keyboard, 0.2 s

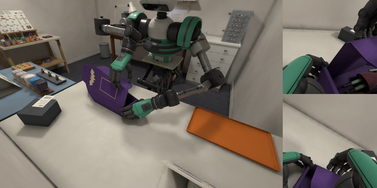R -71 320 516, 9 100 -4, -63 2 -78, 48, tips 15 15 124, 21 78 125, 4 78 125, -12 79 122, -28 81 110. L -48 439 486, -55 59 59, 74 0 68, 90, tips 15 12 122, 21 -93 126, 4 -92 126, -13 -90 122, -28 -87 110. Base. Camera 1272, 2 59 81, 100 -3 0

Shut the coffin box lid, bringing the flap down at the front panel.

R> a4 f18 w1 i2 e1 l2 x1 L> x15
